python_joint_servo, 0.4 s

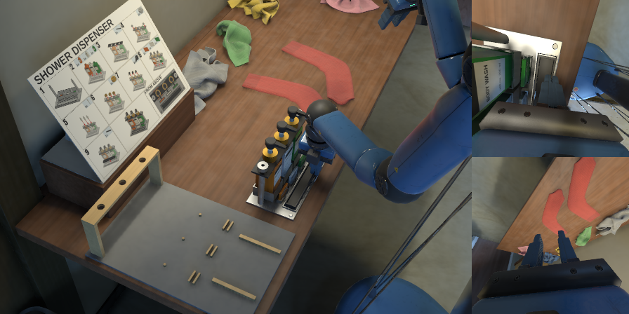R joints 39 -5 142 0 -112 0, 347 -436 1121, 33 -27 -90, 64 77 0, 32. L joints -42 13 68 7 -75 130, 396 -102 828, 0 -16 -99, -100 0 0, 2. Torso joints 815. Base. Camera 137 928 1910, 31 -63 -71, -89 -45 1
right.servo_j([0.688, -0.082, 2.476, -0.003, -1.951, 0.000])
right.gripper.move(0.032)
left.servo_j([-0.731, 0.224, 1.194, 0.118, -1.313, 2.273])
left.gripper.move(0.002)
torso.move(0.815)
base.move(0.000, 0.000, 0.000)

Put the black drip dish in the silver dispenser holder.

right.servo_j([0.688, -0.080, 2.475, -0.003, -1.952, -0.001])
left.servo_j([-0.732, 0.224, 1.186, 0.117, -1.305, 2.273])
left.gripper.move(0.013)
base.move(0.000, 0.000, -0.001)
